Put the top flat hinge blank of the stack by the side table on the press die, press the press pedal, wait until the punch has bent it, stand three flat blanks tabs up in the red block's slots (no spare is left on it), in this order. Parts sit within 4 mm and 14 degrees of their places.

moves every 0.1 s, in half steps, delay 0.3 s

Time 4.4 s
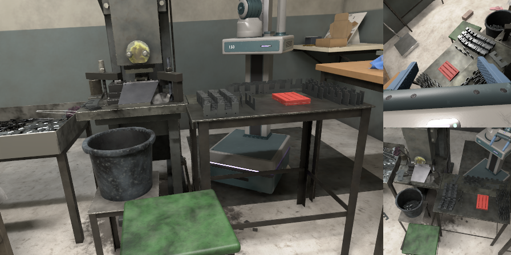C519 R595458584467557425418522553110e579379695

R500502500
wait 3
R496506500502502499460
R477520505506512491460
R454538510513524480482
R432560516519538467500
R420578523524548459500
R420588526527552453500
R423592524527556448500
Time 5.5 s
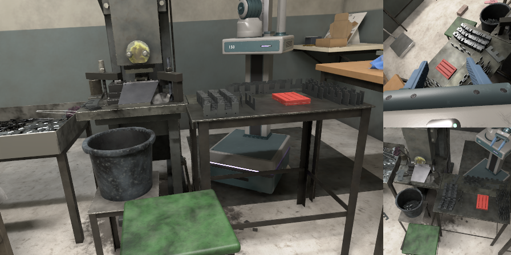C519 R592460585465561429423524559070e579379694

R427592515522556449500
R428592502518554453500
R425586490513546464500
R421580478504534476500
R420574465494510499500
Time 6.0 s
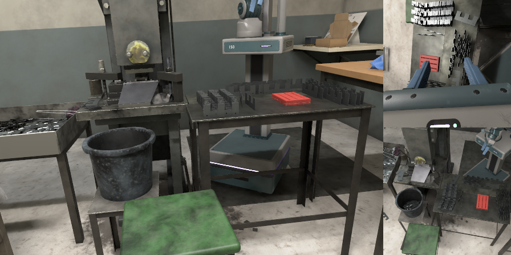C519 R570484591473590465476529593063e581379681

R419572453488488519500
R422572450487472532500
R422574454485466537500
R424576460485460540500e547566375
R425578466486454542500
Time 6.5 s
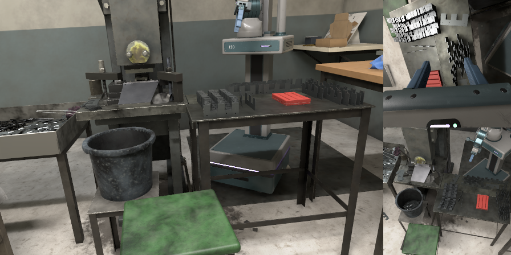C519 R549504583478593471498530595063e583383653

R428582479488446545500
R436588492488440550500
R452590511488434550500e500664366
R468590529488430550500e462674385
R489582551488430545500
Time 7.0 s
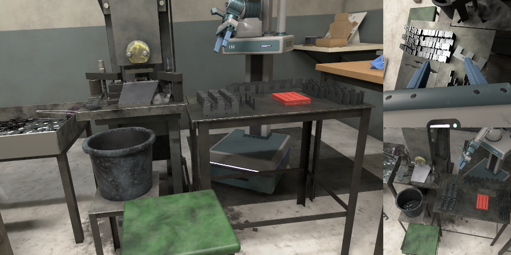C519 R527524574462577448452532582063e591404619

R511572568486432539500
R523552564489446528500
R522532550490462518500
R514514527494480509500
R508508509
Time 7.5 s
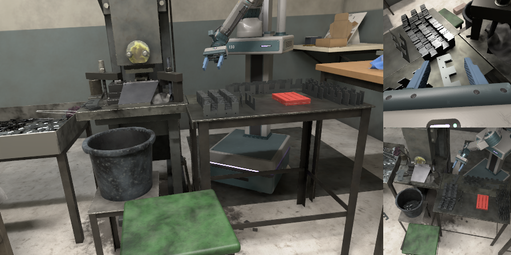C519 R520545583475555421406507534063e582451590

hold
hold
hold
hold
hold
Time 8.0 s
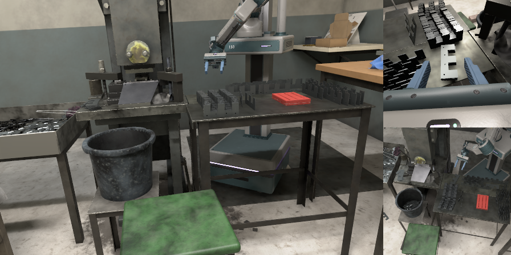C519 R523549590485550415402499517063e576466588

hold
hold
hold
hold
hold
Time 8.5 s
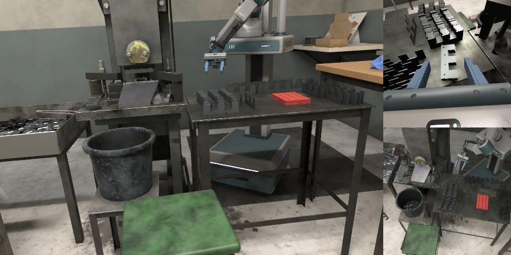C519 R523549590485550415402500518063e576465588

hold
hold
hold
hold
hold
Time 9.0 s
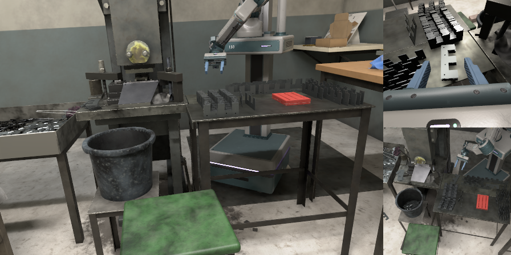C519 R523549590485550415402500518063e576465588

hold
hold
hold
hold
hold
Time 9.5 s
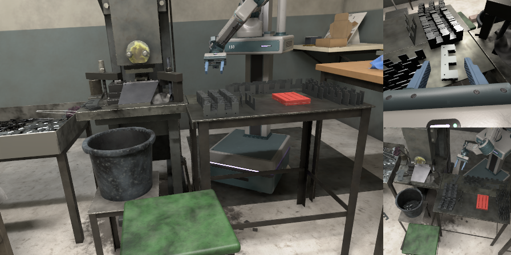C519 R523549590485550415402500518063e576465588

hold
hold
hold
hold
hold
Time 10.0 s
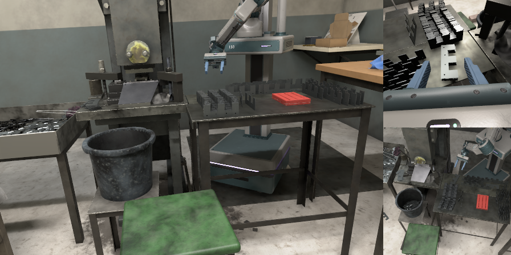C519 R523549590485550415402500518063e576465588

hold
hold
hold
hold
R499522494497500499461
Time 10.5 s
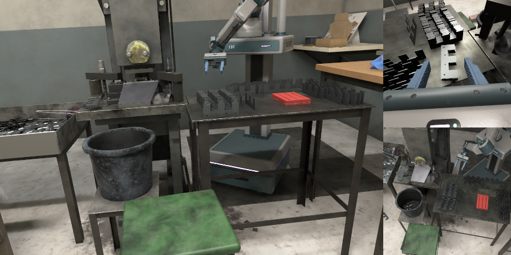C519 R523549590485550415402500518063e576465588

R496544486493500500500
R496560482491500501500
R495566480492500503500
R497560483492502503500
R496548486493502500500
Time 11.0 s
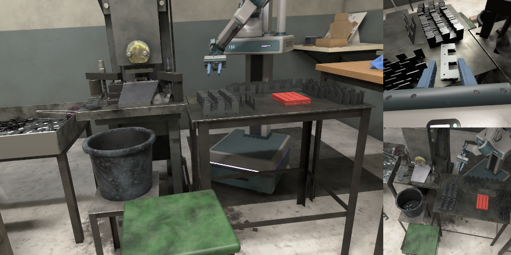C519 R523552589485549414402500518039e575469588

R499534494
R499522498
R500516500
R500514500
hold
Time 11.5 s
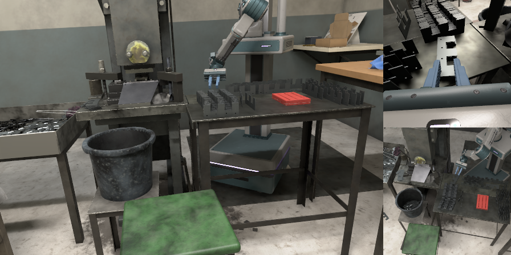C519 R522567585484542411402501518024e571481589

hold
hold
hold
hold
hold
